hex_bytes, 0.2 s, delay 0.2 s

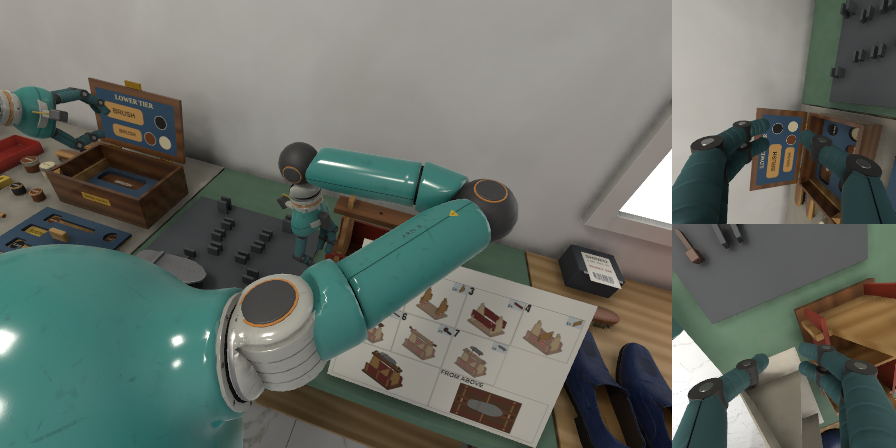R 21 544 517, 20 98 5, 56 -16 81, 32, tips 0 -25 146, 12 24 146, -12 24 147. L -465 373 687, 42 47 78, -8 87 -48, 32, tips 0 25 145, 12 -24 146, -12 -24 146. Base. Camera 711, 7 66 75, 99 -11 0

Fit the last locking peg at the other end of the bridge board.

9A066386A800800800BF4800800800800800800800800800800800800800800800BE0800800800800800800800800800800800800
